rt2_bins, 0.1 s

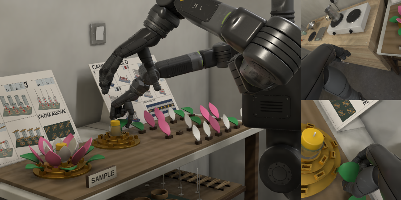R 635 -175 53, 1 1 -100, 94 34 1, 15, tips 15 26 123, 15 67 125, 6 45 64, -10 41 58, -22 41 52. L 243 424 316, 0 0 -100, -87 -50 0, 96, tips 15 12 123, 21 -106 124, 4 -106 125, -13 -107 122, -28 -104 102. Base. Camera -321 1409 504, 46 -87 -19, -89 -46 -3

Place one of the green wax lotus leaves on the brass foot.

0 128 128 127 128 128 128 255 128 128 128 128 128 128 128 128 128 128 128 128 128 128 128 128 128 128 128 128 128 0 128 128 128 128 128 128 128 128 128 128 128 128 128 128 128 128 128 128
